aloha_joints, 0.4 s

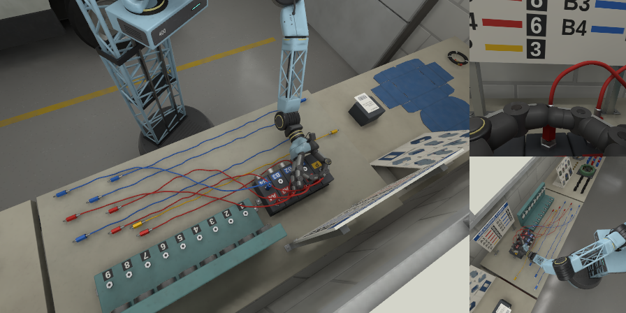R joints -28 84 -34 88 -121 55 -80, 941 -125 117, 81 -58 -4, -58 -81 0, 0, tips 0 -9 159, 30 100 174, 0 8 157, -30 100 174. Torso joints 728. Base. Camera 796 -589 907, -19 40 -89, 84 54 6
[-0.493, 1.474, -0.592, 1.538, -2.111, 0.951, -1.392, 0.00, 0.000, -0.009, 0.159, 0.030, 0.100, 0.174, 0.000, 0.008, 0.157, -0.030, 0.100, 0.174, 0.728, 0.000, 0.000, 0.000]

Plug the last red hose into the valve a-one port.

[-0.487, 1.489, -0.586, 1.525, -2.107, 0.953, -1.386, 0.00, 0.000, -0.004, 0.156, 0.030, 0.113, 0.166, 0.000, 0.005, 0.157, -0.030, 0.113, 0.166, 0.727, 0.000, 0.000, -0.001]
